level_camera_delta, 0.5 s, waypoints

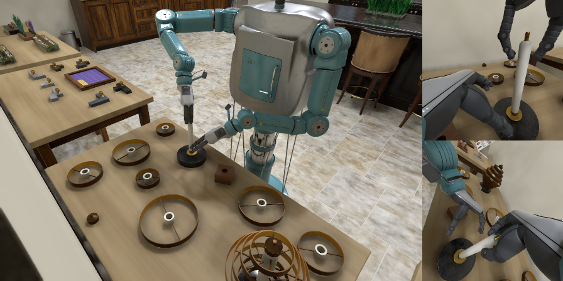R -87 558 881, 0 100 0, 5 0 -100, 31, tips 15 24 124, 21 70 126, 4 70 125. L -35 660 841, -51 76 40, 68 8 73, 94, tips 15 8 124, 21 -101 125, 4 -101 125. Base. Camera 1542, 0 61 79, 100 -1 0

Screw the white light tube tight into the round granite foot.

R503500499500501500483t500503500i500486499m500490500 L457563533500499501500t500500500i500500500m500500500 B500500500
